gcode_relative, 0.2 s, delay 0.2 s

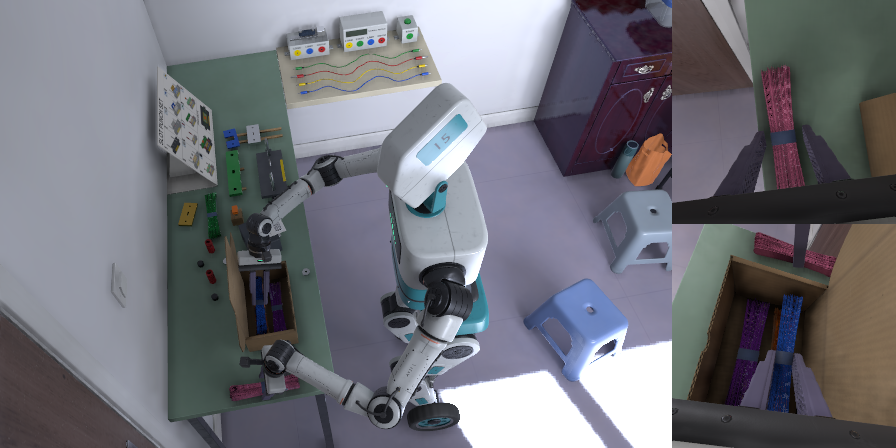R 558 -8 78, 14 50 -86, 97 9 21, 25. L 552 252 25, 30 -5 -95, 11 -99 8, 54. Base. Camera 317 862 1673, -1 -58 -81, -100 8 -5

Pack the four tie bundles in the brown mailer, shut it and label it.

T1 G91 G1 X0.6 Y-0.4 Z-1.9 A0.0 B0.0 C0.0 S19.8
